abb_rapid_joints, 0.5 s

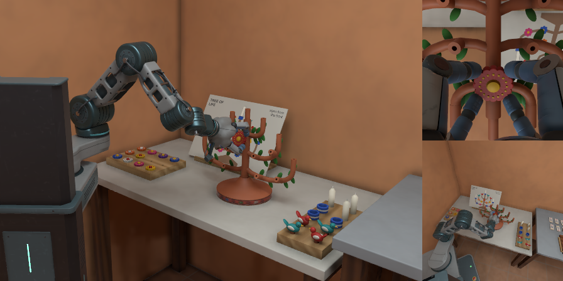R joints 30 89 38 109 -63 5 -101, 268 -577 231, 69 -59 -42, 69 34 64, 49, tips 0 -33 157, 34 0 157, 0 35 157, -33 0 157. Torso joints 574. Base. Camera -1284 -445 712, 95 -2 -30, -2 -100 2
MoveAbsJ [30.0,89.5,38.2,109.1,-63.2,4.6,-101.0], vmax, fine, tool0;
g_MoveTo 48.7;
Set_thumb [0.0,-33.0,156.8];
Set_index [34.4,0.0,157.1];
Set_middle [0.0,34.7,157.1];
Set_ring [-33.3,0.0,156.8];
Set_torso [573.8];
Set_base [0.0,0.0,0.0];

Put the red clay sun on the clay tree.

MoveAbsJ [30.0,89.3,38.3,109.1,-63.0,4.4,-101.0], vmax, fine, tool0;
g_MoveTo 57.2;
Set_thumb [0.0,-37.6,157.0];
Set_index [38.9,0.0,157.2];
Set_middle [0.0,39.2,157.2];
Set_ring [-37.9,0.0,157.2];
